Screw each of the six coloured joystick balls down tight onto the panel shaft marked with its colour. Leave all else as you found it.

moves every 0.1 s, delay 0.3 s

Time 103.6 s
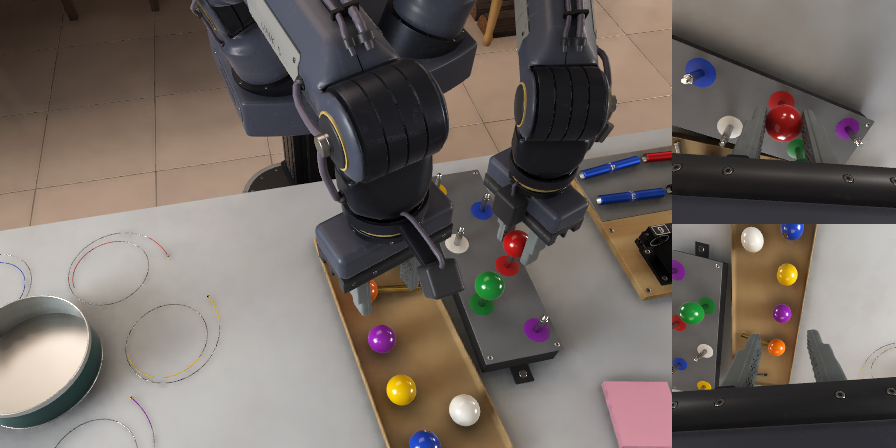C553 R511624321508600500413507451045e472560391 L556648351507600498540495409034e555561425

L499500502506557499500
L500500503506558499500
L500500503505557498500
L500500503504557498500
L500500503505558498500
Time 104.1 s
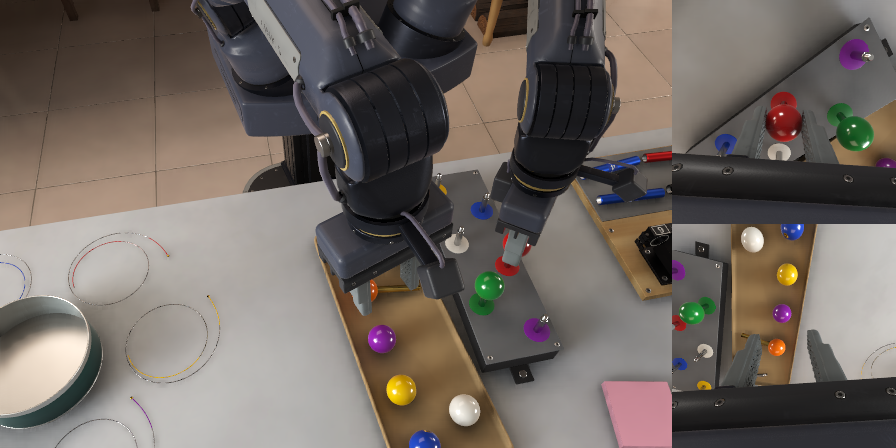C553 R511624321508600500413507451045e472560391 L556648350506600497441501419034e563562425

L500500503505558497500
L500500503504558497500
L501500503504558498500
L501500503504558498500
L501500503504557498500
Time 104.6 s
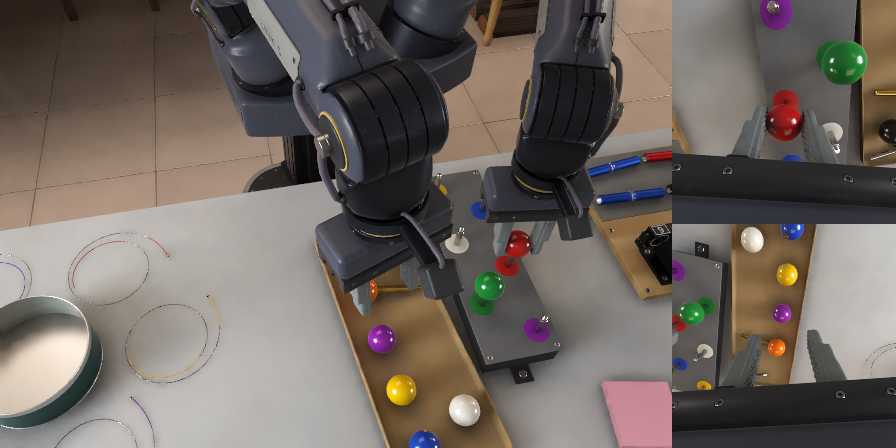C553 R511624320508600500413507451045e472560391 L556648350505600498401505510034e570565425

L501500503504558498500
L501500503504557498500e512511496
L501500503505558499500
L501500502505558499500
L501500502505557499500
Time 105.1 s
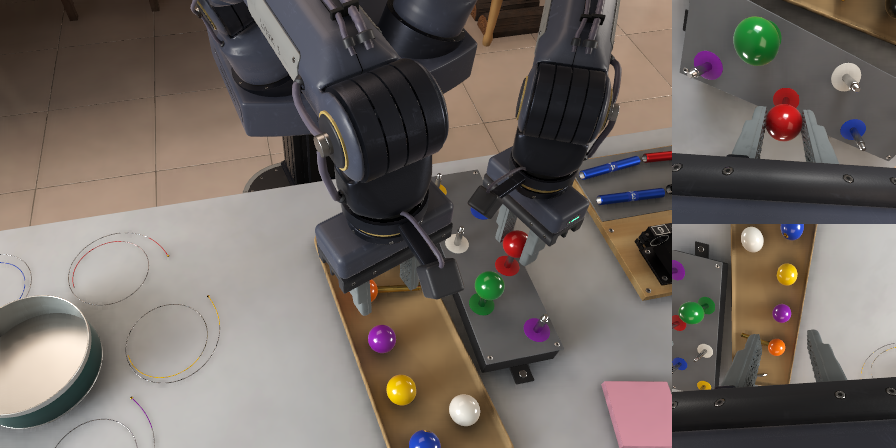C553 R511624321508600500413507451045e472560391 L555648350506600498457505590034e575568424

L501501502505558498500
L501501502505558498500
L501501502505558498500
L501501502505557498500
L501501502504559498500
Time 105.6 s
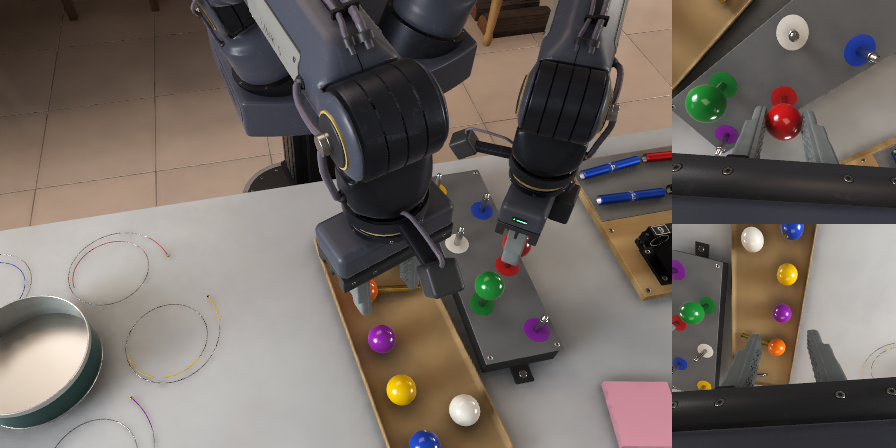C553 R511624321508600500413507451045e472560391 L555648351506600497556499583034e580572423

L501501501504554498511
L501501501503535498500
L501501501501514498500
hold
hold
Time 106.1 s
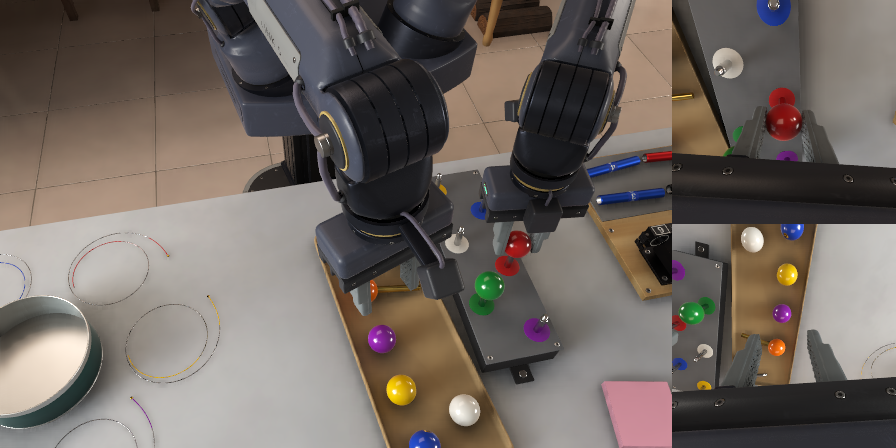C553 R511624321508600500413507451045e472560391 L556648351505600498600495495034e584576423

hold
L499498501500496500500
L499499501499477500500e499501499
L500499502497456501500
L500500502496445501500
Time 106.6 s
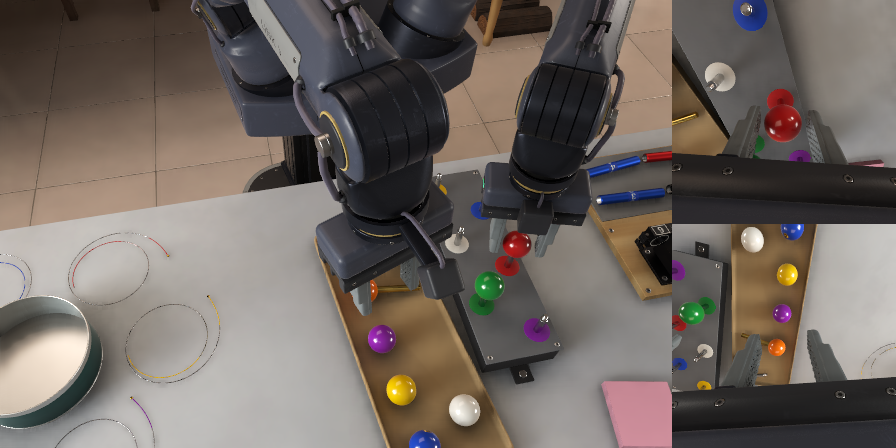C553 R511624321508600500413507451045e472560391 L556648351507600498598493483045e584576422

L500499501496443501500
L500499501497443501500
L500499501497443501500
L500499501496444501500
L500499501496442501500
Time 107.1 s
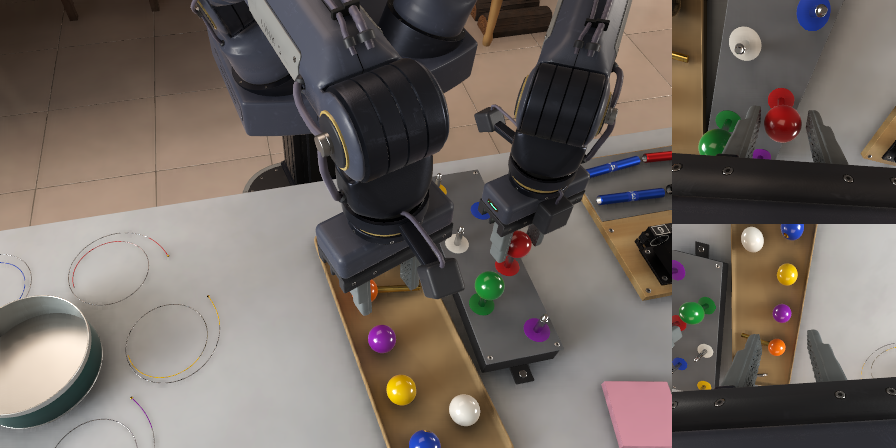C553 R511624321508600500413507451045e472560391 L556648351506600498585495552045e582574423

L500499501497444501500
L499499501497444501500e492497499
L500499501496443501500
L500499501496443501500
L500499501497444501500
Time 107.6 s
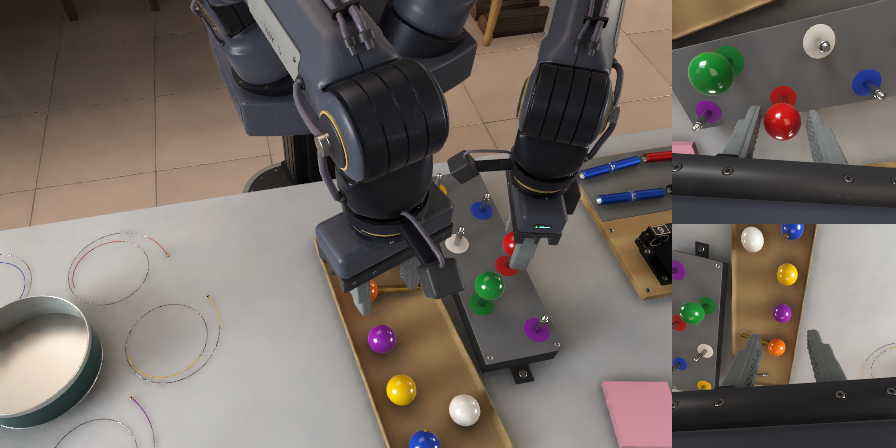C553 R511624321508600500413507451045e472560391 L556648351506600499509501600045e577569424

L500499501497443501500
L500499501497443501500
L500499501496442501500
L500499501496443500500
L500500501497443500500
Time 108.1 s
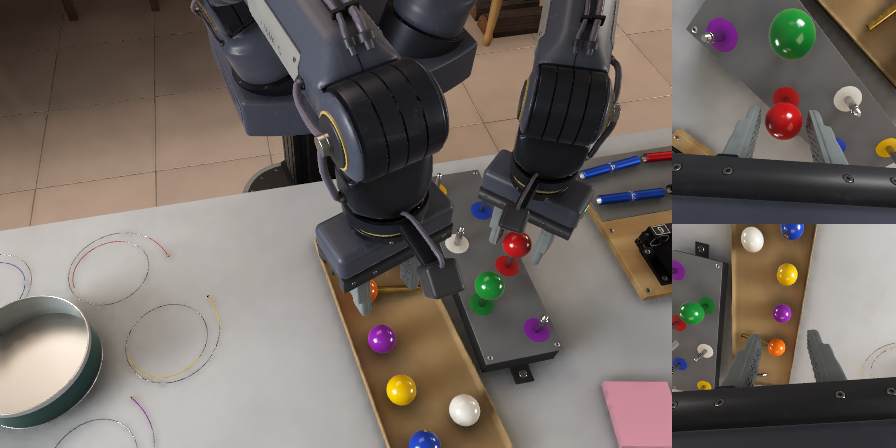C553 R511624321508600500413507451045e472560391 L556648351506600499415506552045e572566424

L500500501497443501500
L500500501496443501500e491498500
L500499502496444501500
L500499501496443501500
L500499501496443501500
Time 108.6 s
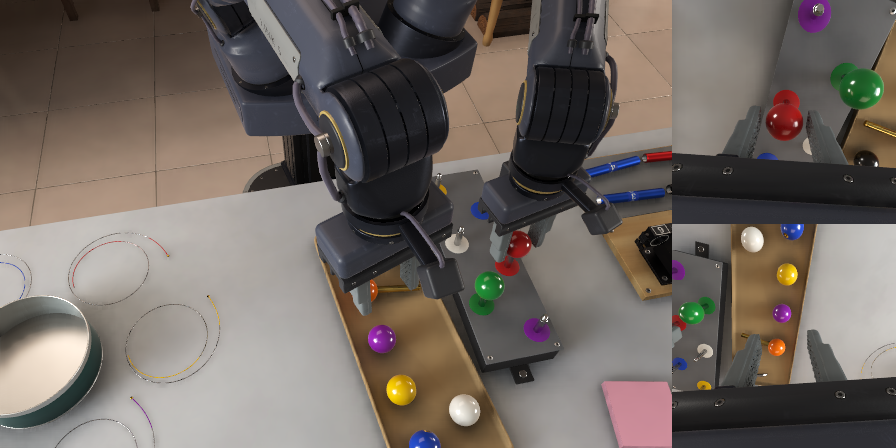C553 R511624321508600500413507451045e472560391 L556648351506600499412505452045e565564425

L500499501496443501500
L500499501496442501500
L501499501497443501500
L500499501497443501500
L500499501496444501500
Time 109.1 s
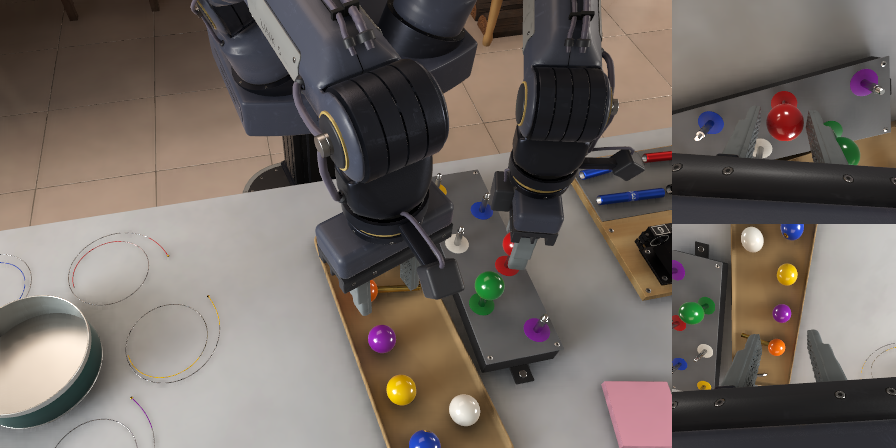C553 R511624321508600500413507451045e472560391 L556648351506600498495498400045e559562425

L500499501496444500500
L500499502496446500460
L500500501498463500460
L501500501499483501460
L501499501499496500462
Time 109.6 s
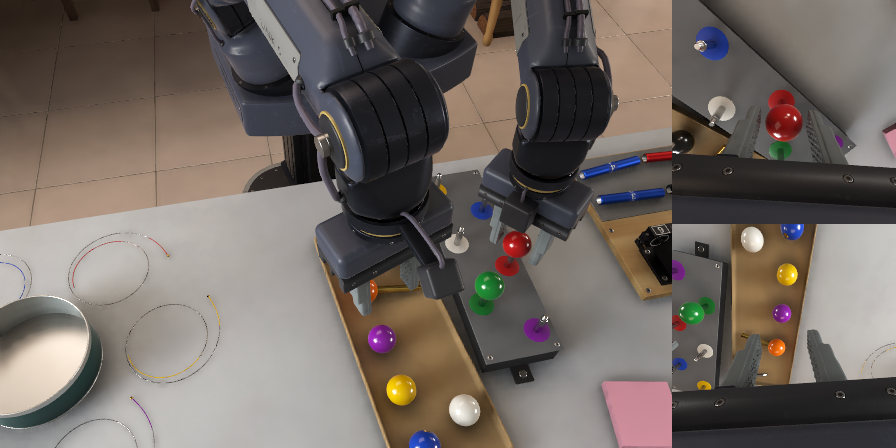C553 R511624321508600500413507451045e472560391 L556648351506600498576494435045e551561425

hold
hold
hold
hold
hold
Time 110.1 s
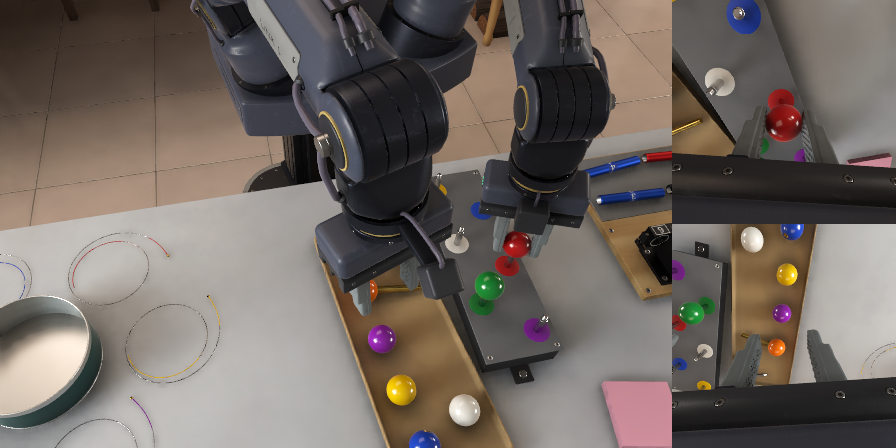C553 R511624321508600500413507451045e472560391 L556648351507600498596493475034e548561425

R497499500498502501500 L500499501502523500500
R494499498496505503500 L500499501503546499500
R489499496493509504500 L500499501503557499500
R485499493490512505500 L500499501504558500500
R482498492488513505500 L500499501504558500500e521504498
R482498491488514505500 L500499502505557500500
R483498492487514504500 L500500502504557499500
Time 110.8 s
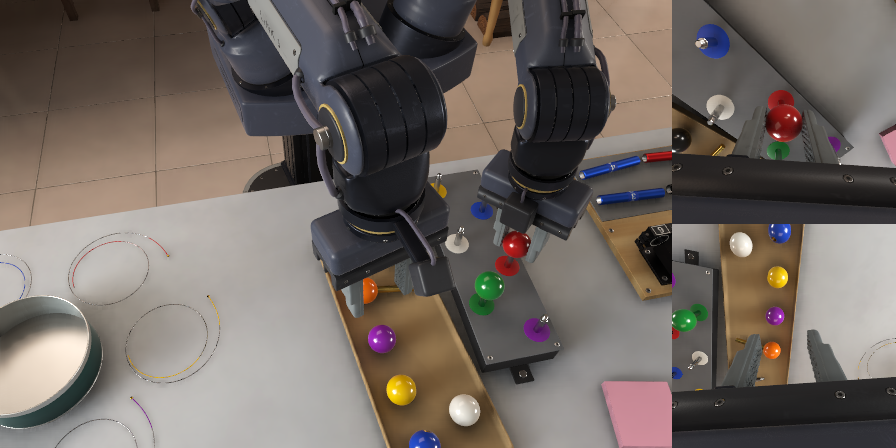C553 R509624320505600496411503455045e472558393 L556648351507600498578493438034e552561426

R484498492488513504500 L500500502504557499500
R486498495490510503500 L500500502505559499500
R491498496493506502500 L500500502506558499500
R495499499497503501500 L500500503506558498500
L500500503505558498500
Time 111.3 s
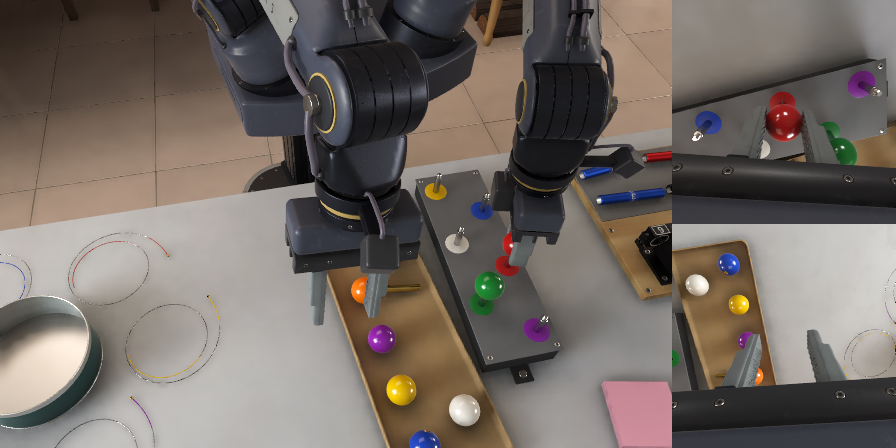C553 R499624315492596474403487481045e471552400 L556648350506600496476498403034e560562426

R500499501 L500500503505558498500
L500500503504558498500
L500500503504558498500
L500500503504557498500
L500500503504558498500
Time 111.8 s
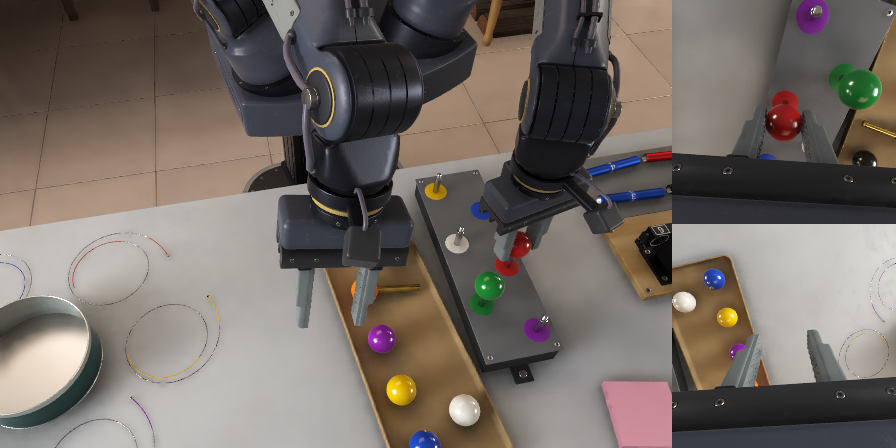C553 R497624313489594469402484488045e472550402 L556648350505600498404504472034e567564425

L501500503504558498500
L501500503504557498500e512510496
L501500503504558498500
L501500502505557499500
L501500502505558499500
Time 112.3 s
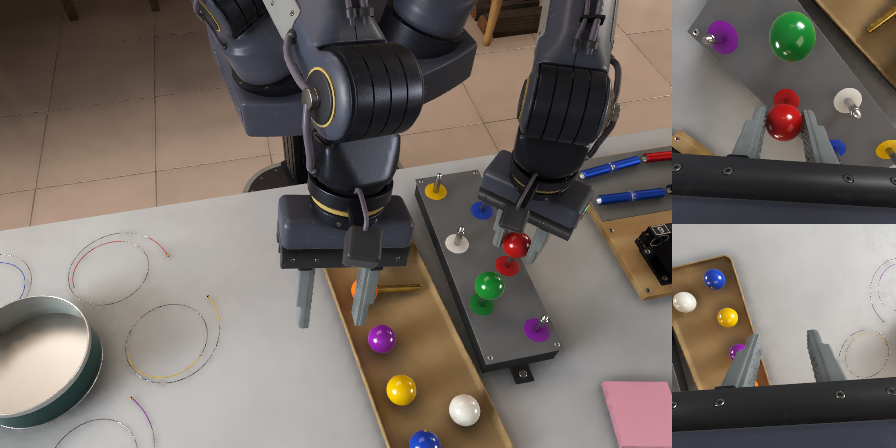C553 R497624313489594469402484488045e472551402 L555648350506600498427506568034e573567424

L501500502505558499500
L501500502505558499500
L501500502505558498500
L501500502504557498500
L501500502505559498500
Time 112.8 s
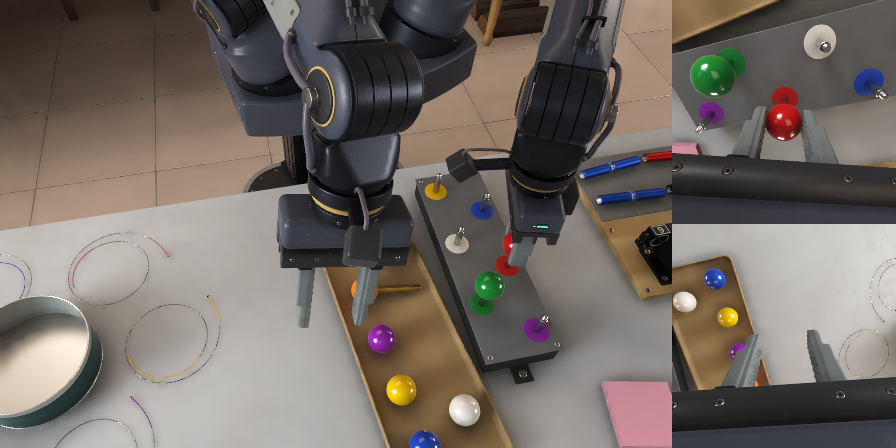C553 R497624313489594469402484488045e472551402 L555648350506600497511502599034e579570424

L501500502505558498500e507512495
L501500502504557498500
L501500502503553498511
L500500502502535499500
L500500502501513499500
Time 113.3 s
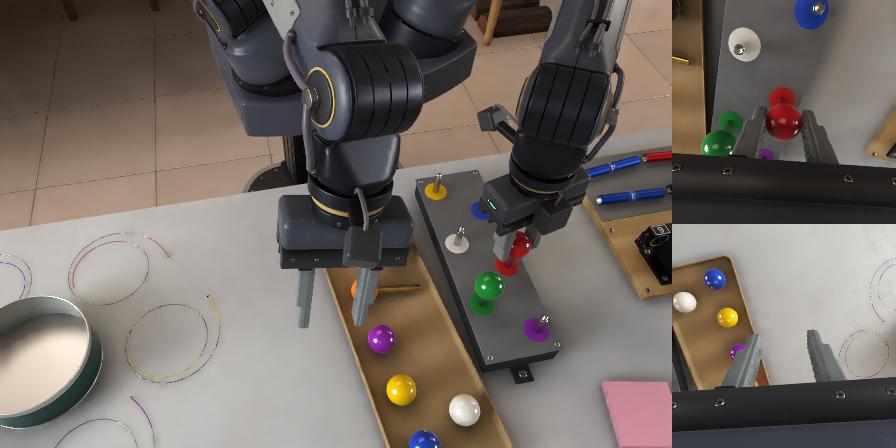C553 R497624313489594469402484488045e472551401 L556648351506600498592495540034e583575423

hold
L500499500500496499500
L500499500499477500500
L499499501497456501500
L499499501496444501500
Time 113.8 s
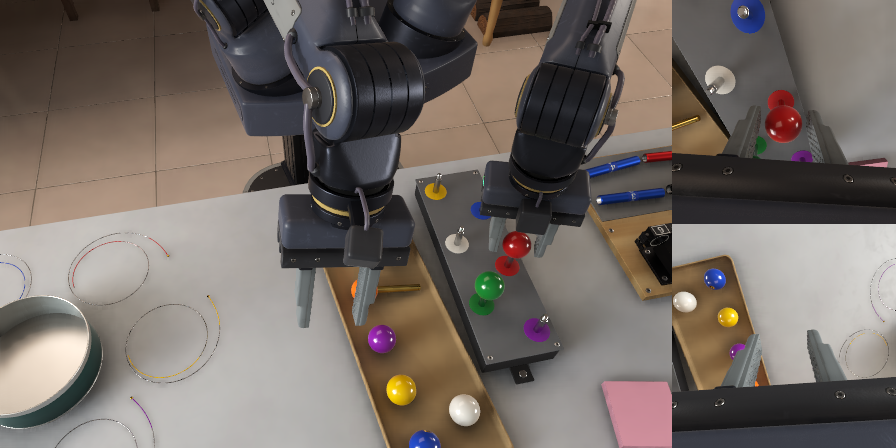C553 R497624313489594469402484488045e472550401 L556649351506600498598493479045e585576422

L500499501496443501500e494496500
L500499501496444501500
L500499501496442501500
L500499501497443501500
L500499501497441501500
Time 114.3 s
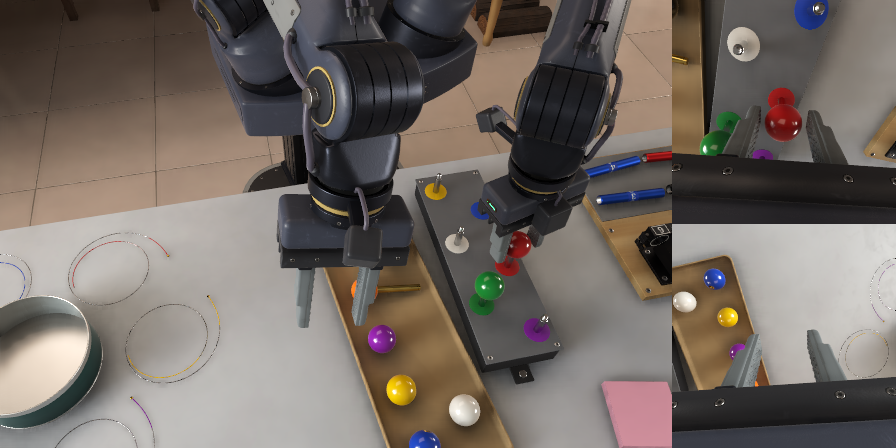C553 R497624313489594469402484488045e472551401 L556649351507600498587495549045e582574423

L500499501496443501500
L500499501496442501500
L500499502497443501500
L500499501497442501500e492496500
L500499501496443500500
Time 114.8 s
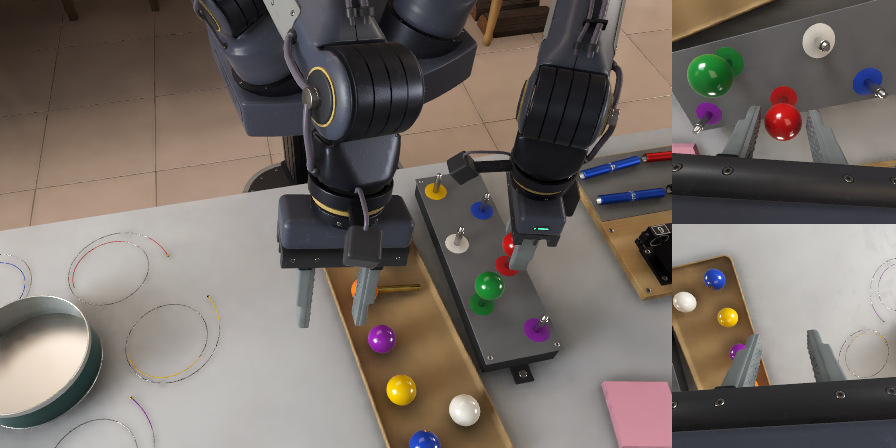C553 R497624313489594469402484488045e472551401 L556648351506600499501501600045e577570423

L500499501496443500500
L500499501496443501500
L500499501496443501500
L500500501497442501500
L500499501497442501500
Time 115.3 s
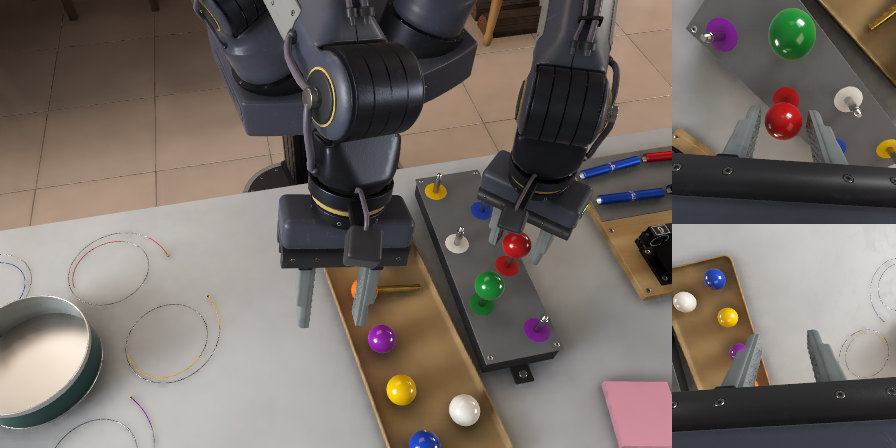C553 R497624313489594469402484488045e472550401 L556649351506600499414506551045e572566424

L500499501496442501500
L500499501496442501500
L500500501496443501500e490498500
L500500501496442501500
L501499502496441501500
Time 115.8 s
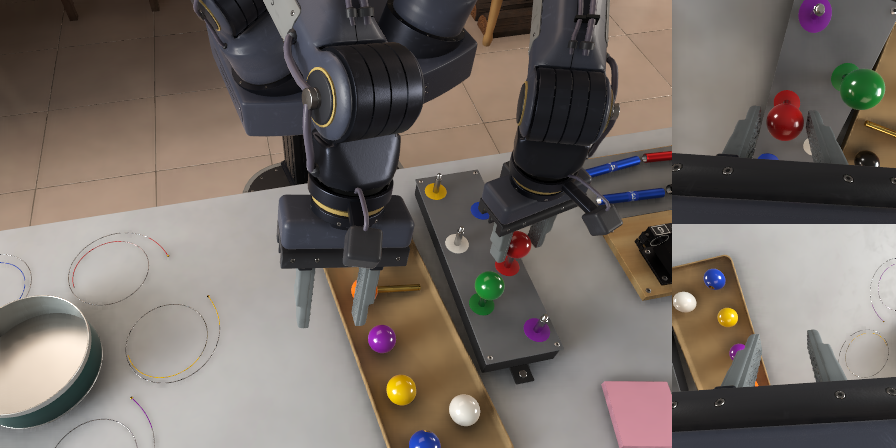C553 R497624313489594469402484488045e472550401 L556648351506600499412505452045e565564425

L500499501496442501500
L500499501496443501500
L500499501496443501500
L500499501497443501500
L500499501497446501460
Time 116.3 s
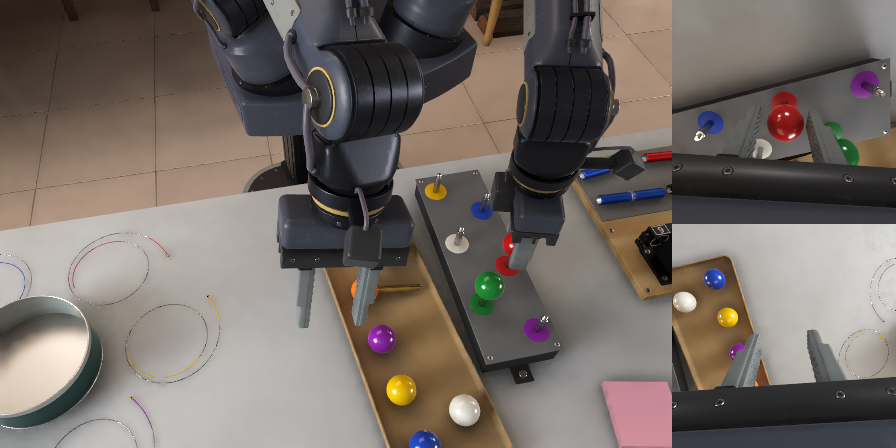C553 R497624313489594469402484488045e472550401 L556648351506600498496498400045e559562425

L500499501498464500460
L500499501499485500460
L500500501499496500460
L500500501499499500490
L500500501500500500490
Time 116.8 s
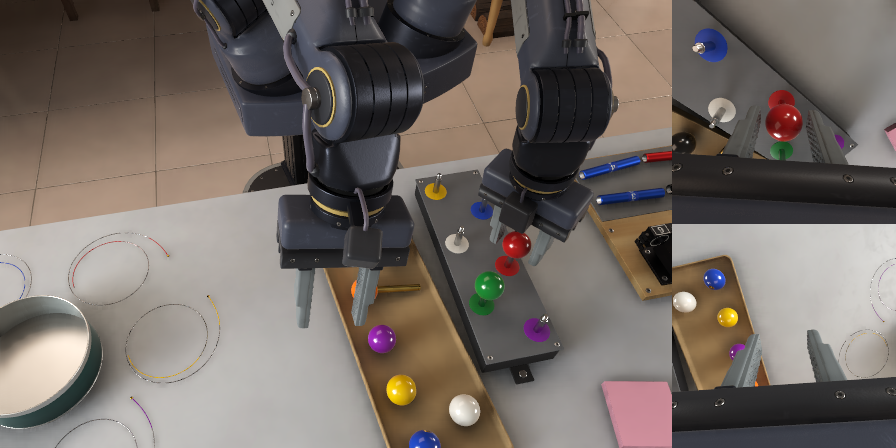C553 R497624313489594469402484488045e472550401 L556648351506600499577494436043e552561425

L500500501500500500490
hold
hold
hold
hold
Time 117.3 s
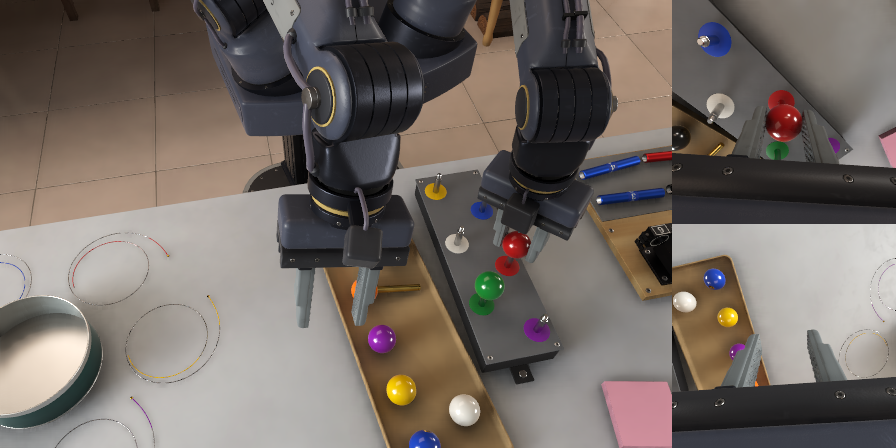C553 R497624313489594469402484488045e472550401 L556648351506600498580494440033e551561425

L500500501501523499500
L500500501503546499500
L500500501504556499500
L500500502504558500500e520503499
L500500502504557500500
L500500502505558500500
L500500502505558499500
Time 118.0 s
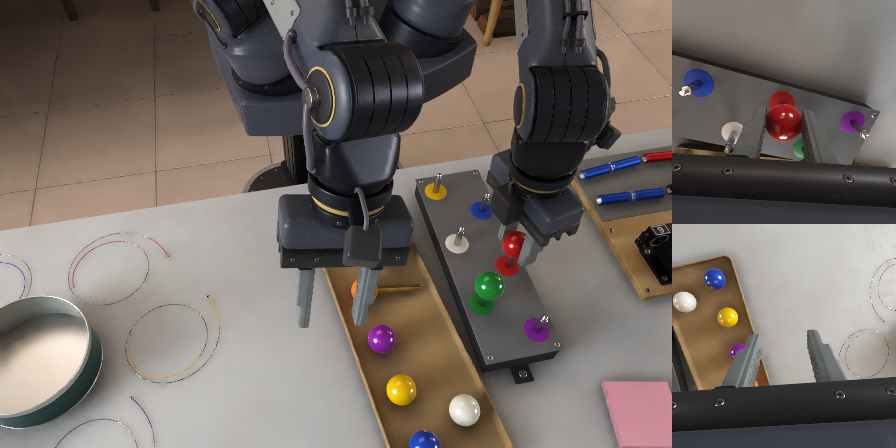C553 R497624313489594469402484488045e472551401 L556648351507600498529496404034e555561425

L500500502505557499500
L500500503505557498500
L500500503505558498500
L500500503505558498500
L500500503505557498500
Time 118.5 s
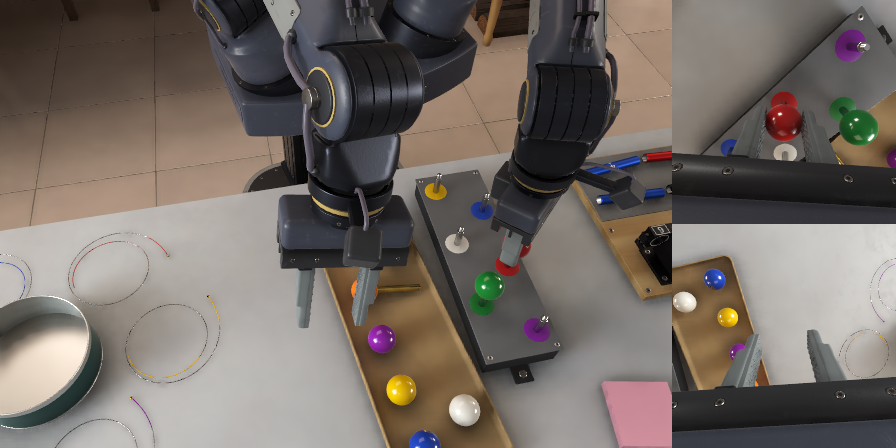C553 R497624313489594469402484488045e472551401 L556648350505600497432501426034e564562425

L500500503504557498500
L500500503504558498500
L500500503504558498500
L501500503504558498500e513510496
L501500502504557498500
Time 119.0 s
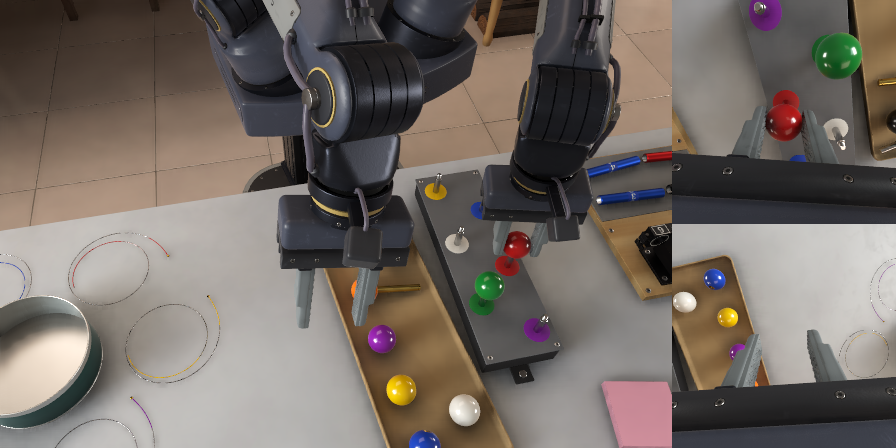C553 R497624313489594469402484488045e472550402 L556649350505600498402505520034e570565425

L501500502504558499500
L501499502504557499500
L501500502505557499500
L501500502505558498500
L501500502505558499500
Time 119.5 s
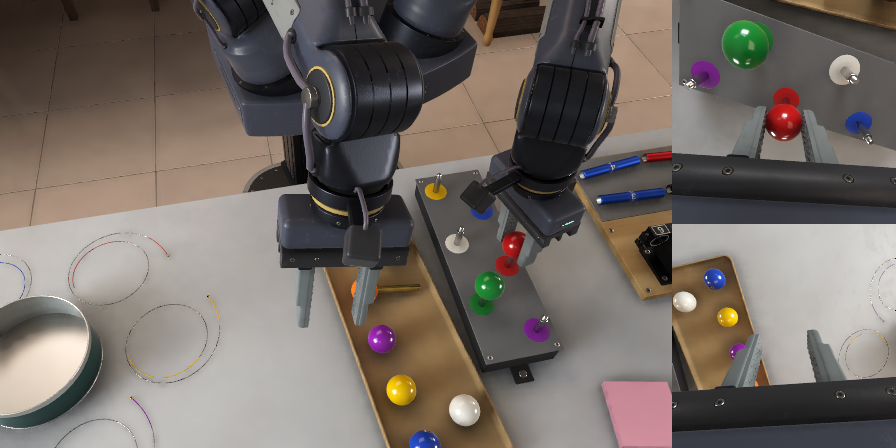C553 R497624313489594469402484488045e472550402 L556649350506600498468504595034e576569424

L501500502505558499500
L501500502505558498500
L501500502504558498500
L501500502504557498500e508512496
L501500502504559498500
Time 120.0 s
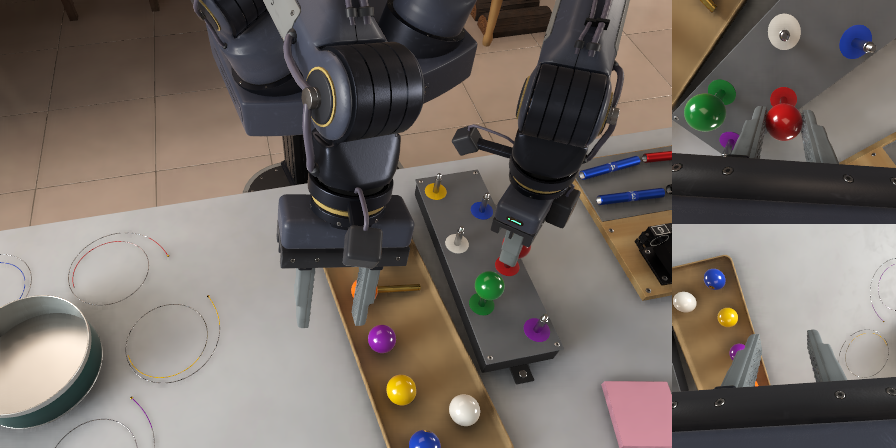C553 R497624313489594469402484488045e472551401 L556649351506600498565498576034e581572423

L501500502504554498511
L500500502503534499500
L500500502501514499500
L500499501
L500499501500496499500
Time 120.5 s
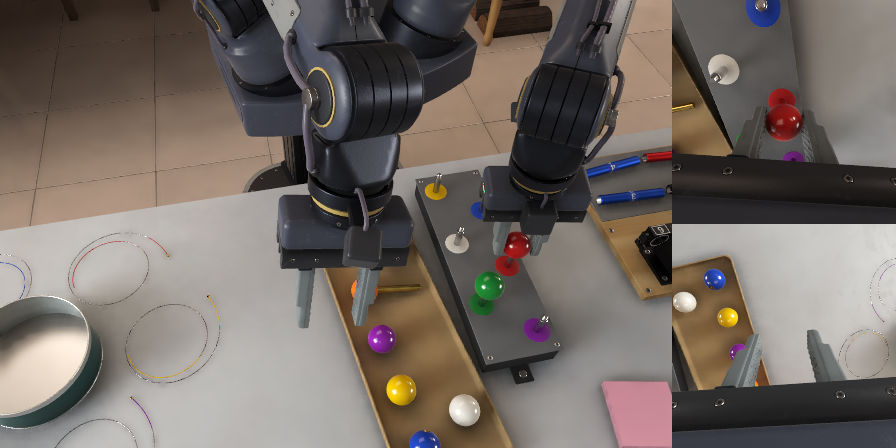C553 R497624313489594469402484488045e472551401 L556649351506600498600494494034e585576422

L500499501499477500500
L500499501497456501500
L500498500496444501500
L500499501496442501500
L499499501496442501500e494496500
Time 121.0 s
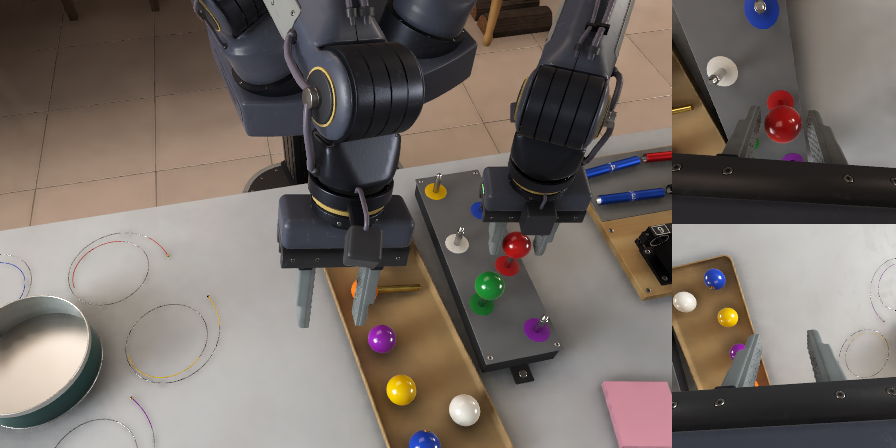C553 R497624313489594469402484488045e472551402 L556649351507600499600493494045e584576422

L499499501496442501500
L500499501497442501500
L500499501497442501500
L500499501496442501500
L500499501496442500500
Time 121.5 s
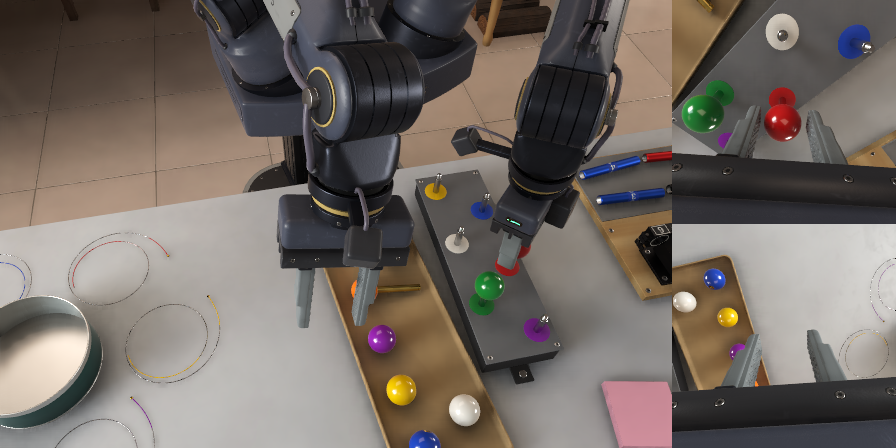C553 R497624313489594469402484488045e472551402 L556649351506600498549498587045e581573423

L500500501497443501500
L500499501497443501500
L500499501496442501500
L500499501496443501500
L500499501496442501500e492496500
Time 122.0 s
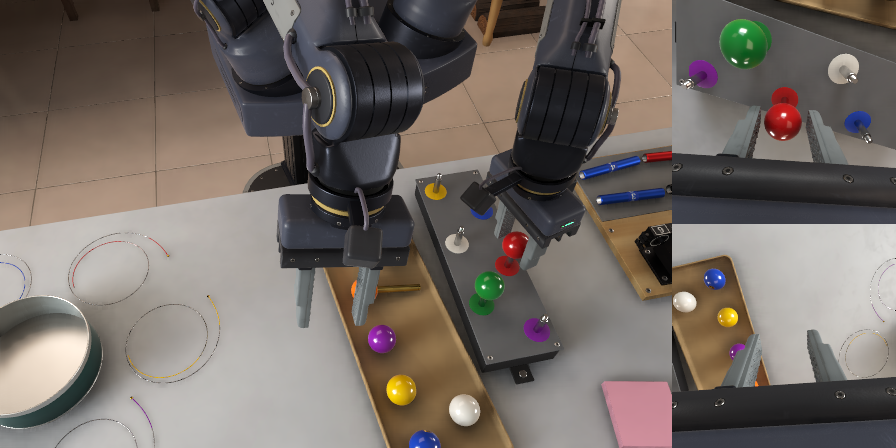C553 R497624313489594469402484488045e472551402 L556649351506600499459504591045e575569424

L500499501496442501500
L500500501497442501500
L500500501497442501500
L500499501496442501500
L500499502496442501500
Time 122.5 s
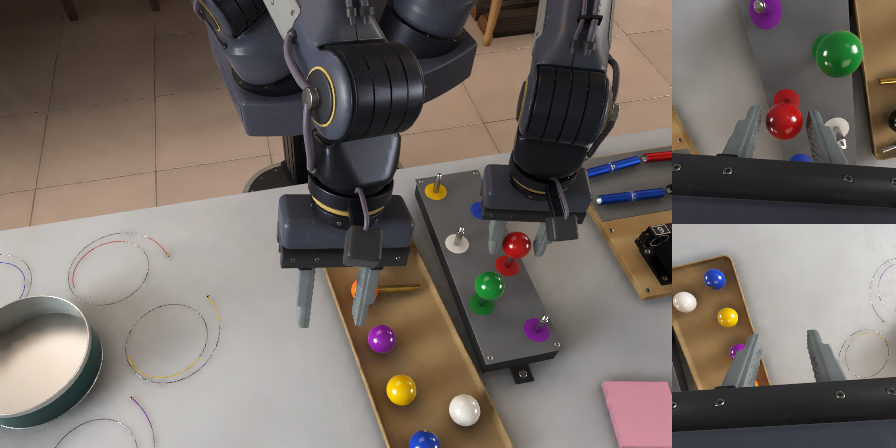C553 R497624313489594469402484488045e472551401 L556649351506600498400506501045e570565424

L500499502496442501500
L500499501497441501500
L500499500497442501500
L500499500496442501500
L500500501496442501500
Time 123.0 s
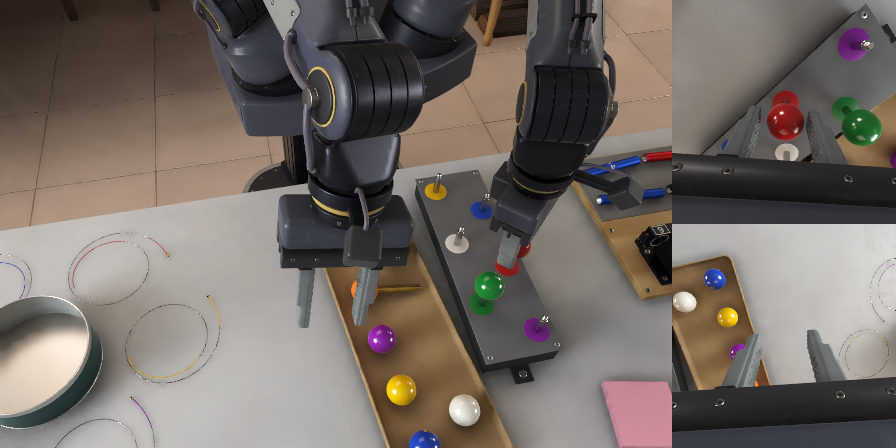C553 R497624313489594469402484488045e472551401 L556649351506600498449501414045e563563425

L501499502496442501500e488500499
L501499501496442501500
L500499501497447500460
L500499501498463500460
L500499501499484500460
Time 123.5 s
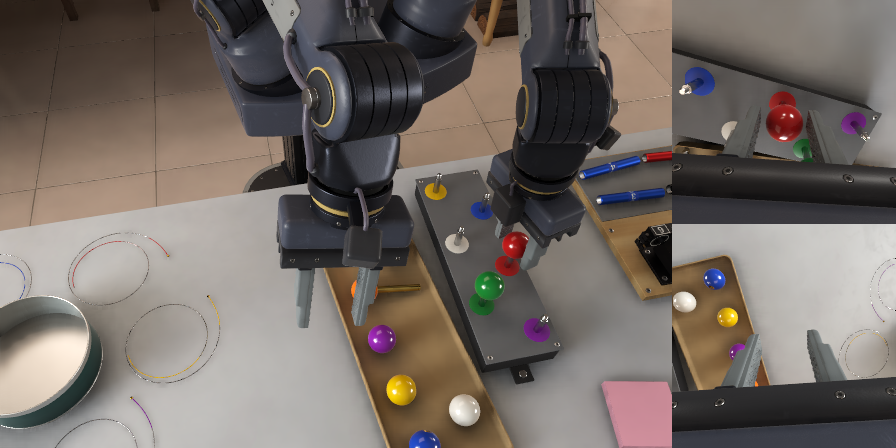C553 R497624313489594469402484488045e472551401 L556649351506600498548496412045e556562425

hold
L500500502500500500461
hold
hold
L500500501
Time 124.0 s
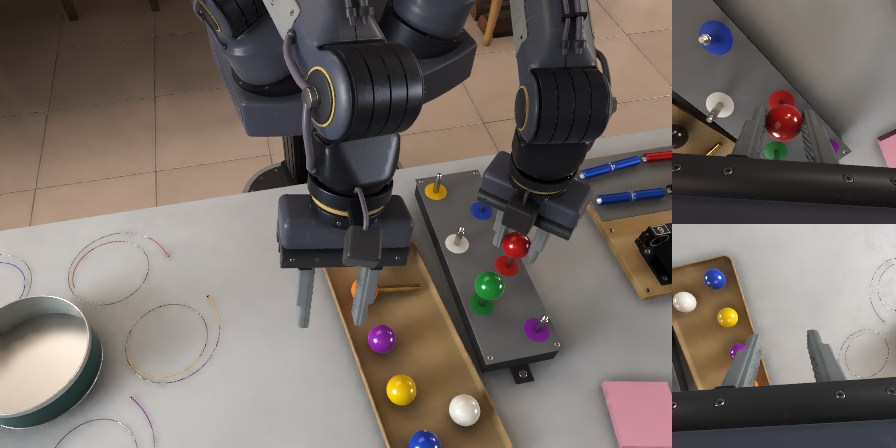C553 R497624313489594469402484488045e472551401 L556649351507600499581494442034e551562425

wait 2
L500500501501521500500
L500500501502543500500
L500500501503553499500
L500500502504554499500
L500500502505554499500
L500500502505554500500
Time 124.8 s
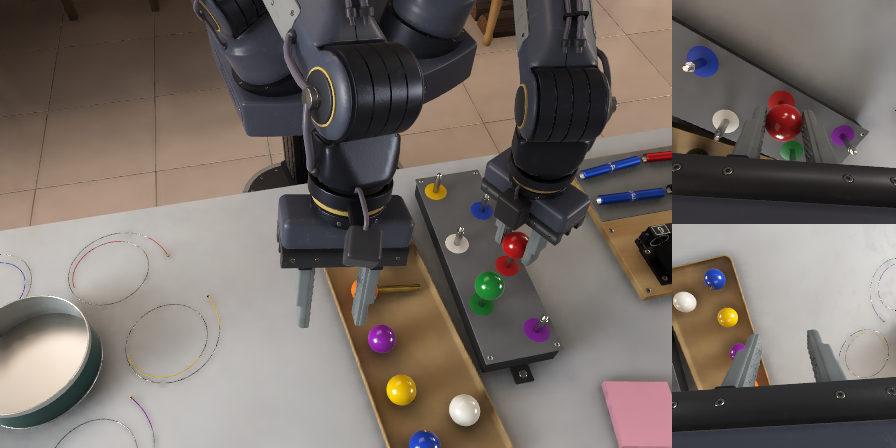C553 R497624313489594469402484488045e472551401 L556649351507600498560494420034e554561425

L500500502505555500500
L500500502505555499500
L500500502505554498500e515507496
L500500503505554498500
L500500503505554499500
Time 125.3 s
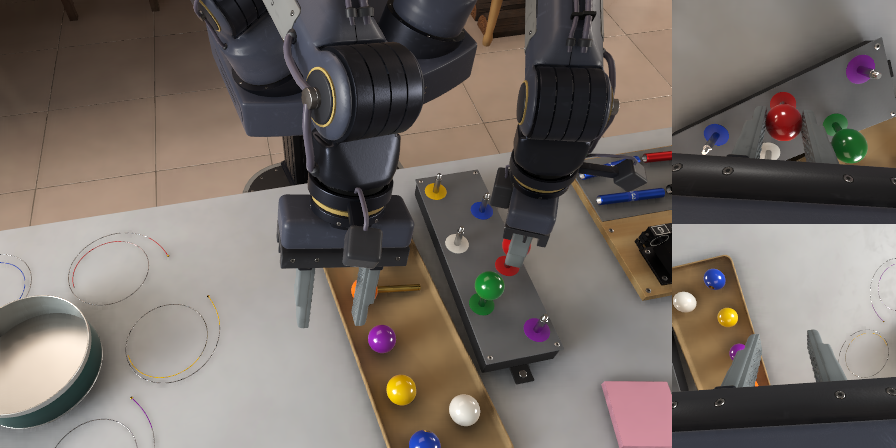C553 R497624313489594469402484488045e472551401 L556649350506600497459499409034e561562426

L500501503505554498500
L500501503504554498500
L500500503504554498500
L500500503504555498500
L501500503504555498500
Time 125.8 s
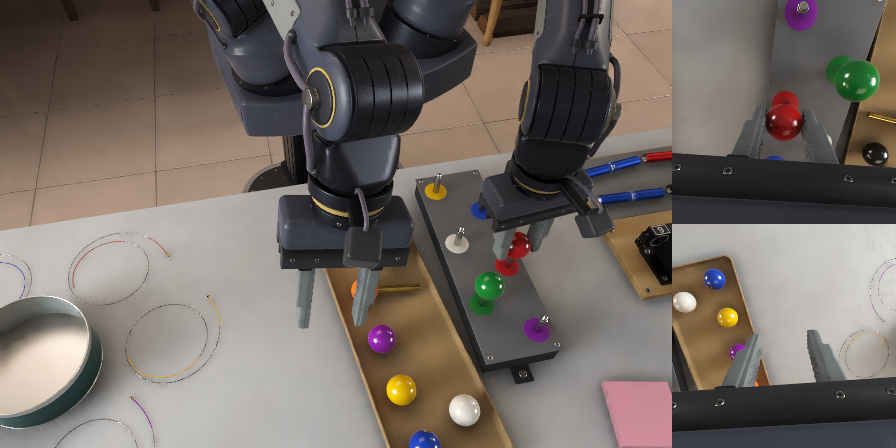C553 R497624313489594469402484488045e472550401 L556649350505600497402504483034e569564425

L501500503504554498500
L501500503504554498500
L501500503504555498500
L501500503504554499500
L501500502504553499500
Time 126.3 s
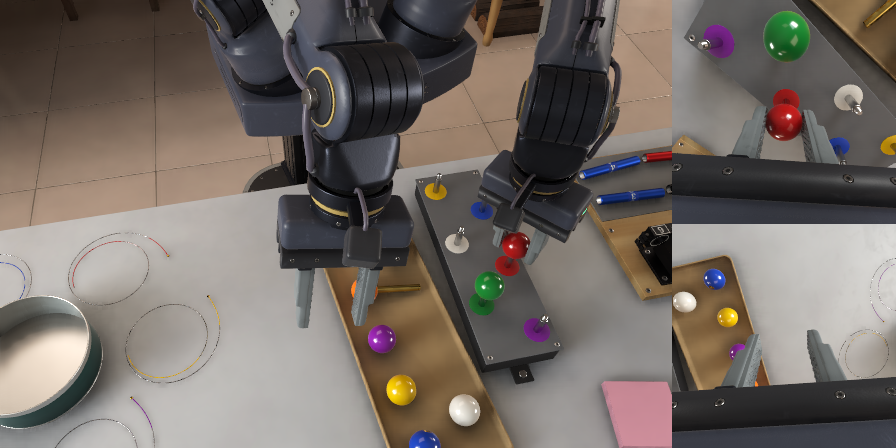C553 R497624313489594469402484488045e472550402 L555649350505600498424505565034e574567424

L501500502505555499500e511512496
L501500502505555499500
L501501502505554499500
L501501502504554498500
L501501502504553498500
